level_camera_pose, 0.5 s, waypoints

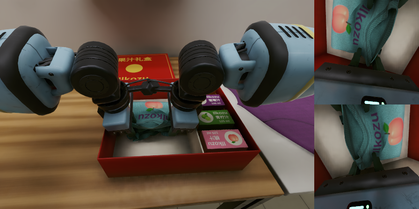R 42 325 258, -14 97 18, -5 -19 98, 32. L -72 323 255, 14 97 20, 6 19 -98, 31. Base. Head -3 43. Camera 347, 0 68 73, 100 0 0
R510581314486597518495481598032 L482581314514597520506519402031 B500500500 E500500

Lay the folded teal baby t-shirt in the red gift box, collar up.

R510581313487598513495486599047 L482581312514598516506515401047
